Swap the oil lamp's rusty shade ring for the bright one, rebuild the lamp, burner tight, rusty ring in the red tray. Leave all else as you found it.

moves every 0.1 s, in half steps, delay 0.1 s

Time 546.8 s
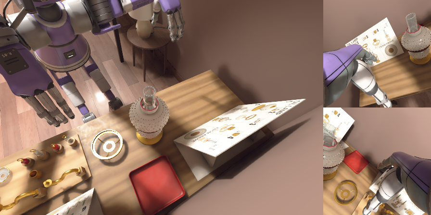C559 R439581301500600500565500424096t515488623i521606624m504606625r487607622e359559289 L506580381500600500435500576096t515512623i521394624m504394625r487393622e506575459

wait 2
Li501500500r500511501
Li502500500m501500500r500542494
Li502500500m502500500r502563467
Lr503550448
Lr503523456
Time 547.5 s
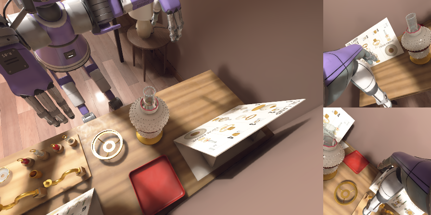C559 R439581301500600500565500424096t515488623i521606624m504606625r487607622e359559289 L506580381500600500435500576096t515512623i523395624m505394625r488438613e506575459

Lr501504479
Lr500500492
hold
hold
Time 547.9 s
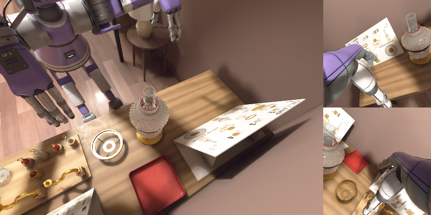C559 R439581301500600500565500424096t515488623i521606624m504606625r487607622e359559289 L506580381500600500435500576096t515512623i523394624m506394625r490460568e506575459

Ri501500500r500489501
Ri502500500m501500500r500458494
Ri502500500m502500500r502437467
Rm502500500r503450448
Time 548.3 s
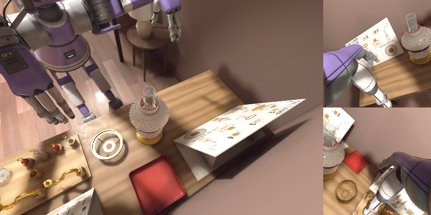C559 R439581301500600500565500424096t515488623i522605624m504606625r487589622e359559289 L506580381500600500435500576096t515512623i523394624m506394625r490460566e506575459

Rr502479458
Rr501496480
Rr500499493
Rr500500495 Li501502501
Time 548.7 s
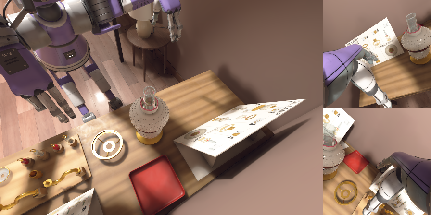C559 R439581301500600500565500424096t515488623i523606624m506606625r490540572e359559289 L506580381500600500435500576096t515512623i523394624m506394625r490460566e506575459

Rr500501496 L501504488499500502500t500499500i500504501
L500510467496502507500t500490503i500508502m500505501r500499499
L502518439492504512500t500498501i500502500m500503500
L504528414488506514500t500492502i500502500
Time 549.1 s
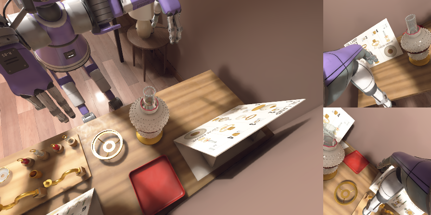C559 R439581301500600500565500424096t515488623i523606624m506606625r490540566e359559289 L506582376497600498435499576094t515508624i523401626m506396626r490460566e508575456

L504532397486508517500t500483503i500507502m500506501r500500498
L503534390485508519500t500498501i500500501m500501500r500500501
L504536385484506521500t500506498i500497499e518504440
L504536385482506519500e515504438
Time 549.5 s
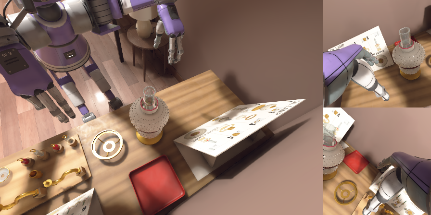C559 R439581301500600500565500424096t515488623i523606624m506606625r490540566e359559290 L506588356485598490439498580080t515497627i523404627m506400626r490459565e511575446

L503534390482508519500
L504534392483508518500
L504528411486504514500
L503520437491502511500t500501500
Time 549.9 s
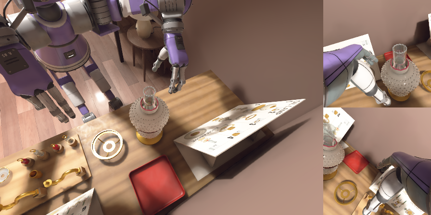C559 R439581301500600500565500424096t515488623i523606624m506606625r490540566e359559290 L507595332470593481444499583093t515507624i523399625m506398626r490459566e515577432

L502510468494502506500
L499504487
hold
hold
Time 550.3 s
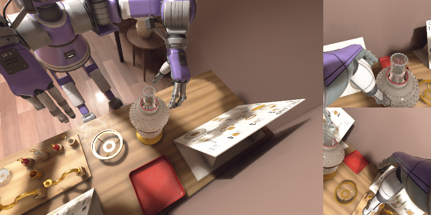C559 R439581301500600500565500424096t515488623i523606624m506606625r490540566e359559290 L507598323464591477446500584094t515508624i524399625m506398626r490459566e515579426

L497504498t500499500i500501500
L471518483t500493500i500507500m500505500
L446532466t500488500i500512500m500511500
L450528467t500488500i500512500m500511500e500500471
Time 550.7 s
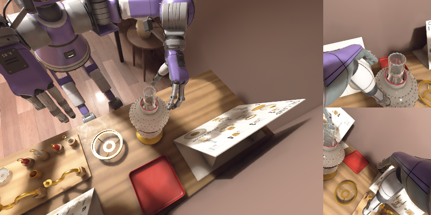C559 R440581301500600500565500424096t515488623i523606624m506606625r490540566e359559289 L504600321465591477445500584090t515506624i523402625m506399626r490459566e515580425

L467516478t500488500i500512500m500511500e499498483
L484506492t500487500i500512500m500512500e500498493
Lt500487500i500512500m500512500
L500500500i500505500m500512500
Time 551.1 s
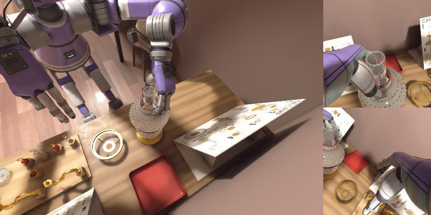C559 R439581301500600500565500424096t515488623i523606624m506606625r490540566e359559289 L496604316465591477445500584055t515488624i523419625m506417626r490459566e515580420

Lt500496500i500502500m500500499r500500499
L500502500t501484498i499508499m500503498r500500497
Lt502473495i499513498m500508497
Lt502472494i499515497m500511497r500500497
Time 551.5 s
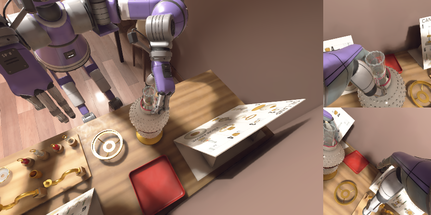C559 R439581301500600500565500424096t515488623i523606624m506606625r490540566e359559290 L496604316465591477445500584051t515486624i524420625m506420625r490459564e515580420

Lt502471493i499518497m500514497r500500497
Li498518497r500500497
Rt500503501i500494501m500497500 L500496500r500500497
Rt500508501i500489501m500492500 L500474500r500500497
